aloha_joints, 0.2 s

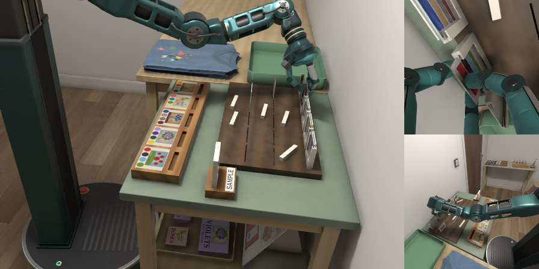R joints -4 58 52 -43 -82 -107, 733 -36 93, 27 -6 -96, -35 92 -16, 20, tips 0 -27 152, 0 0 145, -24 14 153. Torso joints 561. Base. Camera 376 -1119 649, 4 83 -56, 100 -2 3
[-0.076, 1.020, 0.902, -0.744, -1.430, -1.870, 0.14, 0.000, -0.027, 0.152, 0.000, 0.000, 0.145, -0.024, 0.014, 0.153, 0.561, 0.000, 0.000, 0.000]

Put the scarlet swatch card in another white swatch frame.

[-0.076, 1.020, 0.903, -0.743, -1.431, -1.870, 0.24, 0.000, -0.035, 0.151, 0.009, 0.005, 0.150, -0.029, 0.017, 0.153, 0.561, 0.000, 0.000, 0.000]
